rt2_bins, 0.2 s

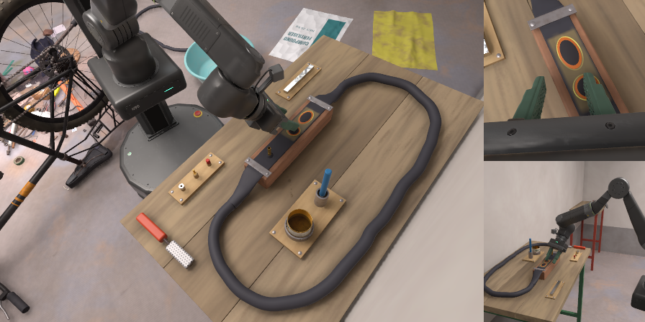R 626 207 870, 11 65 -75, 99 -12 4, 45. Camera 995 -108 1462, -48 23 -84, 57 82 -11

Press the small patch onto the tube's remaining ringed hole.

0 128 128 131 128 128 128 150
